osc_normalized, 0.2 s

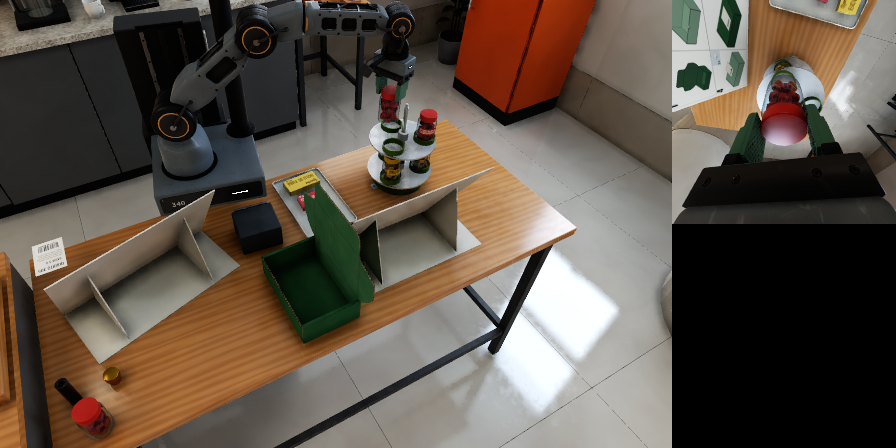R 161 564 1176, 0 -1 -100, -82 -57 0, 51. Base. Camera 1212 97 1864, -66 20 -73, 28 96 0

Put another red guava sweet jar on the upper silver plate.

[-0.048, 0.109, -0.287, -0.008, 0.000, 0.118, 0.13, 0.000, 0.000, 0.000]
